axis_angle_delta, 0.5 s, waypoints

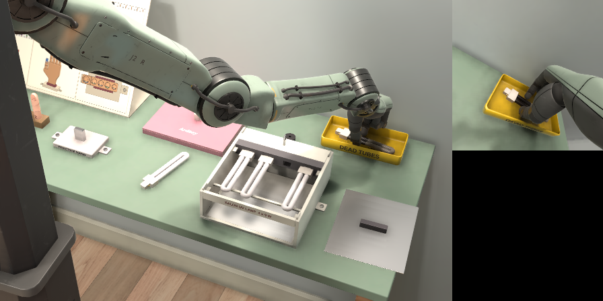R 687 -431 25, 7 -2 -100, 97 -22 7, 12, tips 20 35 149, 21 79 150, 8 54 75, -13 51 68. Base. Camera -609 -530 1017, 73 25 -64, 33 -94 1

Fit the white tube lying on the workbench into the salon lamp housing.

position: 0.0 0.0 3.5; gripper: 1.4; thumb: 0.0 -0.2 0.0; index: -0.1 0.0 -0.1; middle: 0.0 -0.1 0.7; ring: 0.0 -0.2 0.7
base: 0.0 0.0 0.0
